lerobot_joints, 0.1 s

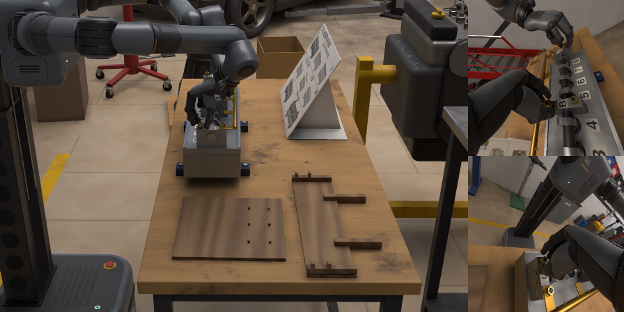R joints 85 66 -86 79 138 -101 -117, 522 -271 187, -6 3 -100, -83 55 7, 20, tips 17 28 124, 25 66 125, 6 65 125, -13 40 67. L joints 78 48 -74 104 81 -45 9, 576 -58 192, 4 -6 -100, -41 91 -7, 21, tips 17 -28 124, 25 -65 124, 6 -65 125, -13 -40 66. Torso joints 671. Base. Camera 617 -1826 865, 0 89 -45, 100 1 0
{"right_j1.pos": 85.3, "right_j2.pos": 66.3, "right_j3.pos": -86.2, "right_j4.pos": 79.2, "right_j5.pos": 138.1, "right_j6.pos": -101.0, "right_j7.pos": -117.0, "right_grip.pos": 21, "right_thumb_x.pos": 17.0, "right_thumb_y.pos": 28.2, "right_thumb_z.pos": 123.9, "right_index_x.pos": 25.2, "right_index_y.pos": 65.5, "right_index_z.pos": 124.9, "right_middle_x.pos": 5.6, "right_middle_y.pos": 64.6, "right_middle_z.pos": 124.7, "right_ring_x.pos": -13.1, "right_ring_y.pos": 40.2, "right_ring_z.pos": 66.8, "left_j1.pos": 77.6, "left_j2.pos": 47.8, "left_j3.pos": -73.7, "left_j4.pos": 104.4, "left_j5.pos": 81.0, "left_j6.pos": -45.3, "left_j7.pos": 8.7, "left_grip.pos": 21, "left_thumb_x.pos": 17.4, "left_thumb_y.pos": -28.4, "left_thumb_z.pos": 123.9, "left_index_x.pos": 25.2, "left_index_y.pos": -65.5, "left_index_z.pos": 124.4, "left_middle_x.pos": 5.6, "left_middle_y.pos": -65.3, "left_middle_z.pos": 124.7, "left_ring_x.pos": -13.1, "left_ring_y.pos": -40.2, "left_ring_z.pos": 66.5, "t1.pos": 670.5, "forward.pos": 0.0, "left.pos": 0.0, "turn_left.pos": 0.0}

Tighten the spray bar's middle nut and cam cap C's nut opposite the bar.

{"right_j1.pos": 85.3, "right_j2.pos": 69.4, "right_j3.pos": -87.1, "right_j4.pos": 81.2, "right_j5.pos": 140.7, "right_j6.pos": -95.4, "right_j7.pos": -110.6, "right_grip.pos": 21, "right_thumb_x.pos": 16.9, "right_thumb_y.pos": 28.2, "right_thumb_z.pos": 124.1, "right_index_x.pos": 25.3, "right_index_y.pos": 65.4, "right_index_z.pos": 124.9, "right_middle_x.pos": 5.6, "right_middle_y.pos": 64.7, "right_middle_z.pos": 124.8, "right_ring_x.pos": -13.1, "right_ring_y.pos": 40.2, "right_ring_z.pos": 66.9, "left_j1.pos": 76.8, "left_j2.pos": 48.2, "left_j3.pos": -76.2, "left_j4.pos": 108.8, "left_j5.pos": 63.8, "left_j6.pos": -47.0, "left_j7.pos": 33.9, "left_grip.pos": 21, "left_thumb_x.pos": 17.2, "left_thumb_y.pos": -28.1, "left_thumb_z.pos": 123.9, "left_index_x.pos": 25.3, "left_index_y.pos": -65.3, "left_index_z.pos": 124.4, "left_middle_x.pos": 5.6, "left_middle_y.pos": -65.3, "left_middle_z.pos": 124.8, "left_ring_x.pos": -13.4, "left_ring_y.pos": -41.0, "left_ring_z.pos": 65.7, "t1.pos": 672.2, "forward.pos": -0.1, "left.pos": 0.0, "turn_left.pos": 0.0}
